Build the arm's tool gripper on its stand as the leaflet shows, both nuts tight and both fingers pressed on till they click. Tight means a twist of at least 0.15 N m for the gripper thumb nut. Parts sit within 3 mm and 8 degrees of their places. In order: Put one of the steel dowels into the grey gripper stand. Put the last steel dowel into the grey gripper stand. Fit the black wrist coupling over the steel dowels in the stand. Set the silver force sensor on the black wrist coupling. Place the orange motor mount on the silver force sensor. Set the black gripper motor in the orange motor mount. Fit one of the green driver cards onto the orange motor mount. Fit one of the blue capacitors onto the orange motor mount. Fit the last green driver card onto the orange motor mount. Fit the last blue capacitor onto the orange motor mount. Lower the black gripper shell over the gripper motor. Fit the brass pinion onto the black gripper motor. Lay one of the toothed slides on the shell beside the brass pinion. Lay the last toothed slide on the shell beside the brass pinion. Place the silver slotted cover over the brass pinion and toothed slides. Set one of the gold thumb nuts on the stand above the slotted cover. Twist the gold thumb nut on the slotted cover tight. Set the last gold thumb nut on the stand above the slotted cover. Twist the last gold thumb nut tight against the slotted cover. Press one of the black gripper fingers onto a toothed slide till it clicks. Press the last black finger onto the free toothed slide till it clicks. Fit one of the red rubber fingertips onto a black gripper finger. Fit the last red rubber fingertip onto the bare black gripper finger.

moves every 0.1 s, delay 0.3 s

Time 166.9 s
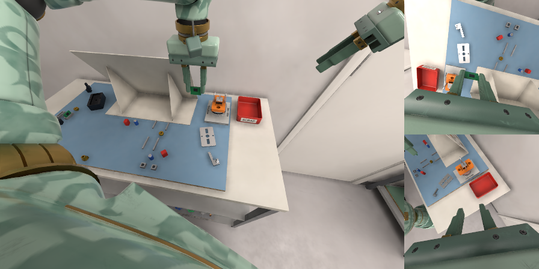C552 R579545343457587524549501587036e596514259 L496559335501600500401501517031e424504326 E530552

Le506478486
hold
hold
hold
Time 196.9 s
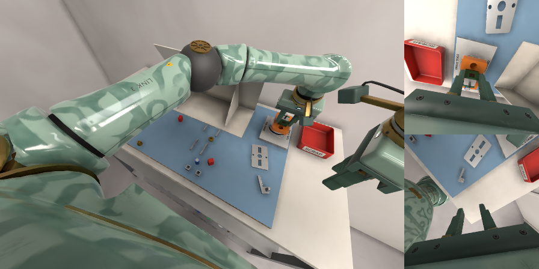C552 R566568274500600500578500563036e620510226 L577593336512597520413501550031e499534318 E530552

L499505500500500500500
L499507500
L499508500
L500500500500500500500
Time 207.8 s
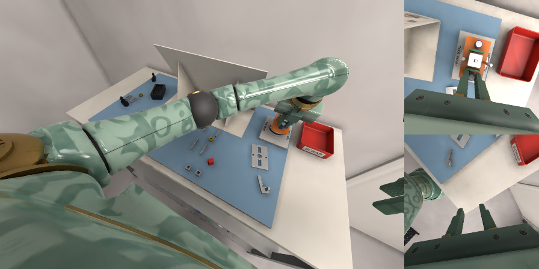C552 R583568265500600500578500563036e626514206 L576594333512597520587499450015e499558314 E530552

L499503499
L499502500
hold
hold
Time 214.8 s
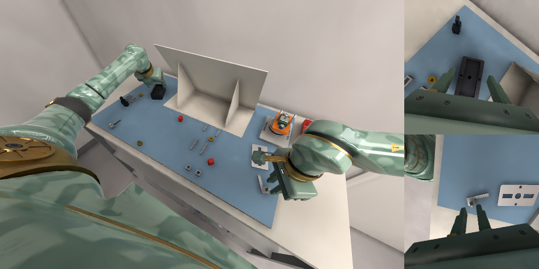C552 R551604281499600500501500600023e612526247 L442602411504586550600498494074e407567320 E530552

L500504499
hold
L500500500
L500500500500500500473
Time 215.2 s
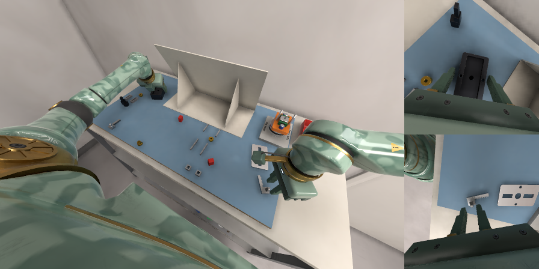C552 R551604281499600500501500600023e612526247 L441609411504586550600499494074e407569319 E530552

hold
hold
hold
hold
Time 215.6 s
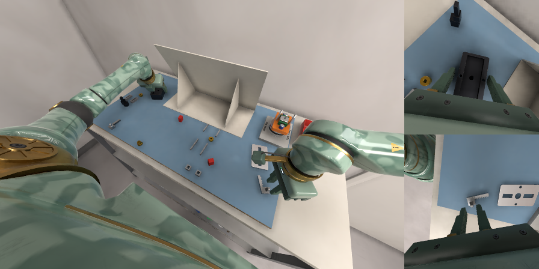C552 R551604281499600500501500600023e612526247 L441610411504586550600499494072e407569319 E530552

hold
L500491499
L500480499
L500463500
L499449500
L499440500
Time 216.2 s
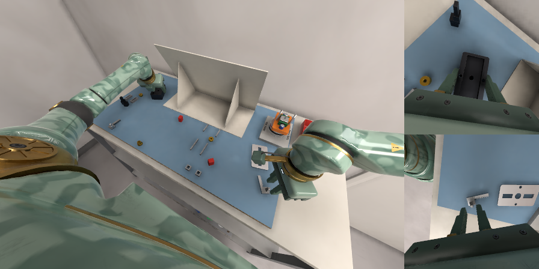C552 R551604280499600500501500600023e613526247 L442609411504587550600499494058e407569319 E530552

L500438499
L500436499
L500436500
L500436500
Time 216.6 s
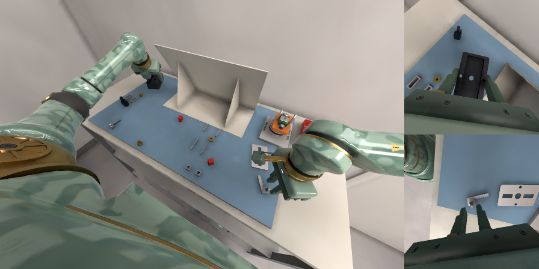C552 R551604281500600500501500600023e612526247 L441590411504587550600499494058e407562322 E530552

L500437500
L500439499
L500443499
L500456499
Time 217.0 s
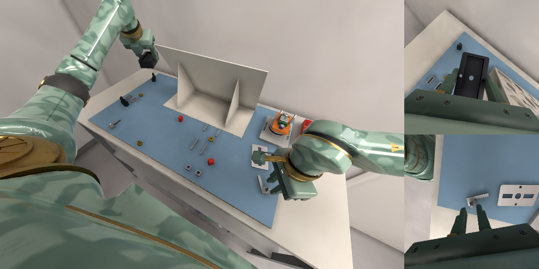C552 R551604280500600500501500600023e612526247 L441564411505587550600499493058e411552327 E530552

L501471499
L506486497
L514495493501501500500
L528499485500503501500
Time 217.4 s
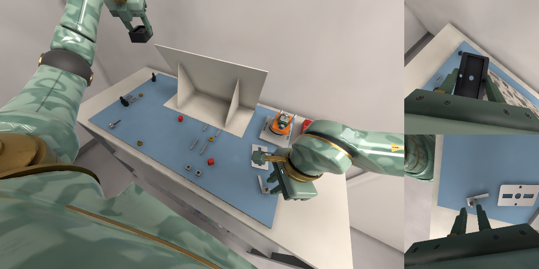C552 R551604281500600500501500600023e612526247 L441542411505587550600499493058e418541332 E530552

L540499479500504500500
L551499474500505500500
L557499471500506500500
L560499470499506500500
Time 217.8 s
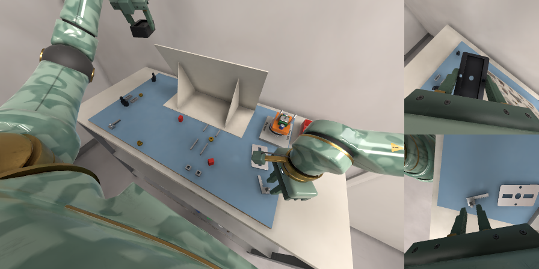C552 R551604280500600500501500600023e613526247 L448539408505586550600499492058e420540332 E530552

L560499470499506499500
L560498470500506499500
L560499469500506500500
L560499469500506500500
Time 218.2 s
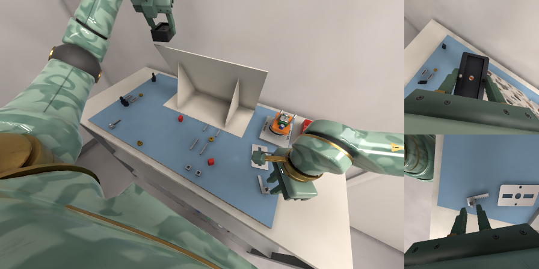C552 R551604280499600500501500600023e612526247 L470539397508586550599500484058e425539334 E530552

L559499469500506500500
L559498469500506499500
L559498470500506499500
L559498470500506499500
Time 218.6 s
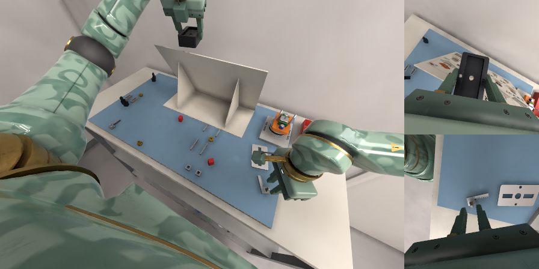C552 R551604281500600500501500600023e612526247 L495539385512586549597500476058e435536336 E530552

L559499470500506500500
L558498470500506500500
L558498470500506500500
L559498469500506499500e551498486
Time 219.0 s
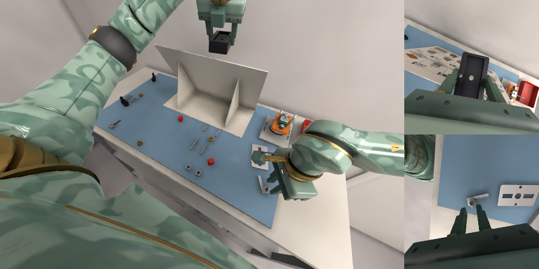C552 R551604280500600500501500600023e612526247 L520539372516587547595500468058e451532337 E530552

L559499470500505499500
L559499470501505499500
L558499470501506499500
L555500471501506499500
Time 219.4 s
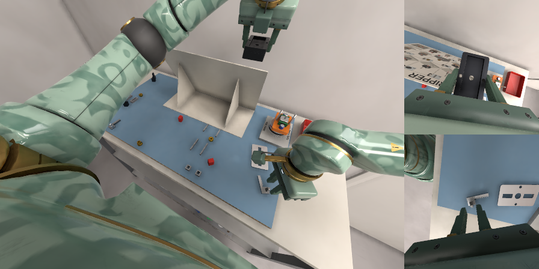C552 R551604281500600500501500600023e612526247 L544539360519587545592500461058e472529333 E530552

L550503474500505499500
L538512480501504499500
L525523487501503499500
L512536494
